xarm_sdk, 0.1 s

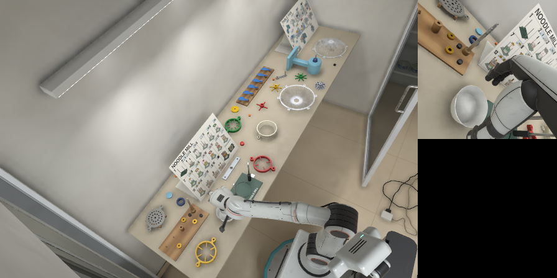R 550 16 93, -4 -21 -98, 98 -18 0, 124, tips 22 -6 177, 34 139 178, 8 140 178, -14 57 94, -30 55 84. Base. Camera 116 464 1527, 41 -44 -80, -85 -51 -16
arm.set_servo_cartesian([550.5, 15.7, 93.4, -179.8, 12.2, 79.9])
arm.set_gripper_position(774)
arm.move_thumb(21.5, -5.9, 176.7)
arm.move_index(34.1, 139.4, 178.1)
arm.move_middle(8.4, 139.6, 177.9)
arm.move_ring(-14.0, 57.0, 94.0)
arm.move_little(-29.8, 55.4, 84.4)
base.move(0.0, 0.0, 0.0)

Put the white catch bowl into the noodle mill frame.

arm.set_servo_cartesian([550.2, 17.0, 89.4, -179.8, 12.2, 79.9])
arm.set_gripper_position(773)
arm.move_thumb(21.6, -6.1, 176.7)
arm.move_middle(8.5, 140.3, 177.9)
arm.move_ring(-14.2, 57.8, 93.7)
arm.move_little(-29.2, 55.4, 84.7)
